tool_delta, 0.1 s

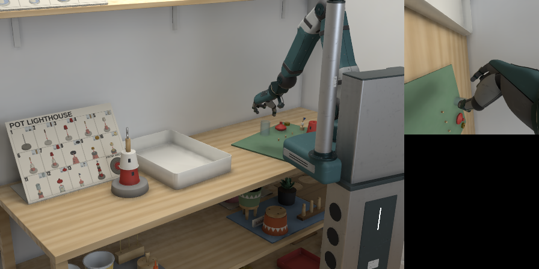R 274 648 2110, 23 83 50, -91 0 42, 39, tips 15 10 124, 15 84 125, 7 43 74. Base. Camera 833, 0 33 94, 100 0 0

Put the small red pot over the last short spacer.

R460477536507499510501t500501500i500500501m500500499 B500500500
